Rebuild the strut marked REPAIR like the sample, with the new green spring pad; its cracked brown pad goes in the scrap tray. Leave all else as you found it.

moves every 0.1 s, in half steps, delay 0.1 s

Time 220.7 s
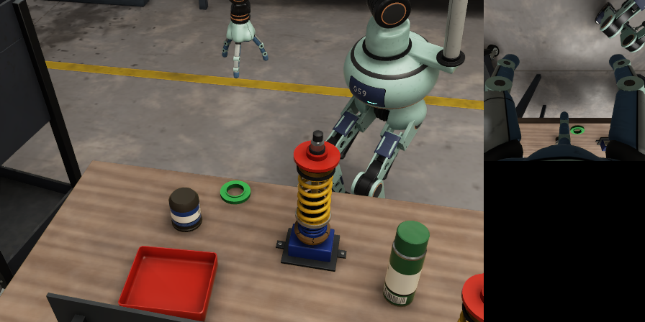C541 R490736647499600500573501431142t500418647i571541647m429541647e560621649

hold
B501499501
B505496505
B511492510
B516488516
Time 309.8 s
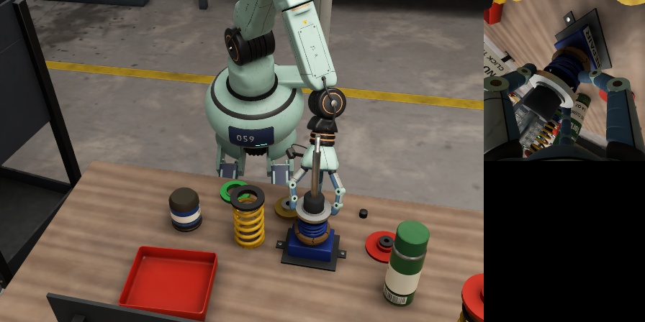C541 R535740481487583446594528521078t500444646i528516644m457530646e514621560

R500432498
R500422498
R500412500
R500404500m511482498
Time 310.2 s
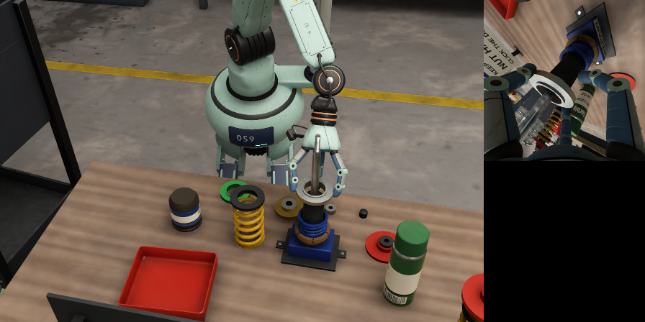C541 R535721481487582445594528520078t500444646i528516644m457530646e508613572

R502396500
R500394500
R500394500
R500398498
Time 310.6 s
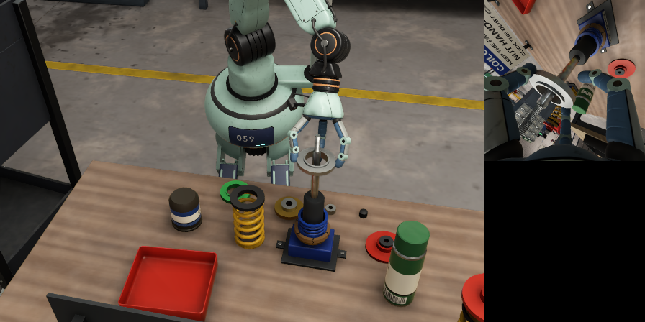C541 R535697481487582445594528520078t500444646i528516644m457529646e502609582

R500404498m510482498
R500420500
R494438502
R474456506498502500500
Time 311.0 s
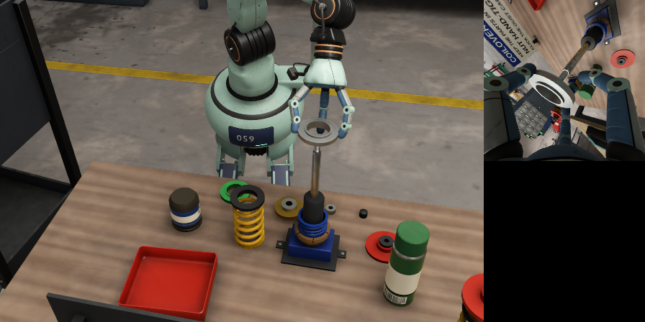C541 R535679481487583445594528520078t500443646i528516644m456528646e499607588

R453470511498504500500
R429492519500506500500
R414514526500510502500
R412538526500514502500
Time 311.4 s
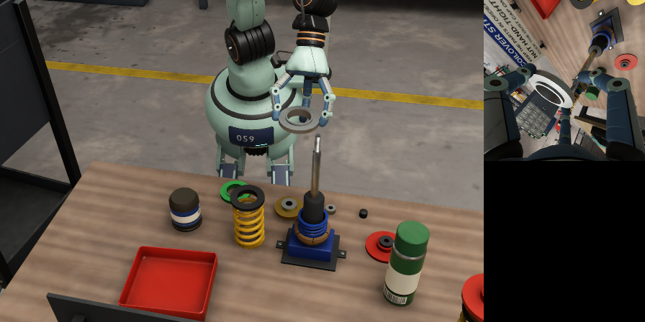C541 R522677484485582445594528517078t500443646i528516644m456528646e495606594

R417558524500518500500
R429574521500520500500
R441586518500520502500
R455594513500518502500
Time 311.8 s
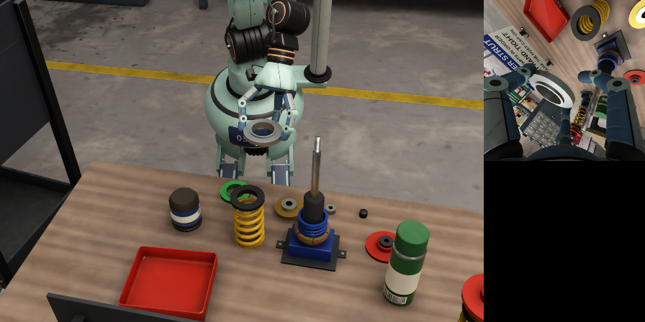C541 R505690489478582447596528504078t500443646i528516644m456528646e494605599

R465600510500518500500
R474602508500516500500
R482600507500512502500
R490592505500508500500
